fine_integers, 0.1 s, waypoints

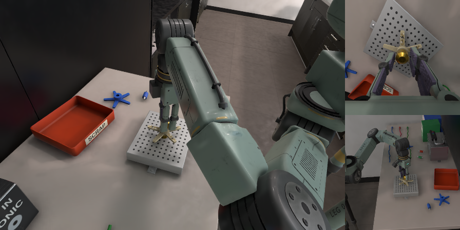R 577 -59 102, 0 0 -100, -38 92 0, 35. Base. Camera 583 367 511, -4 -74 -67, -100 -3 9
57707,-5909,10211,6099,-30810,72,3497,0,0,0

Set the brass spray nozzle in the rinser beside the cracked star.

57727,-5978,10306,-1262,-31372,67,3500,-2,-3,2
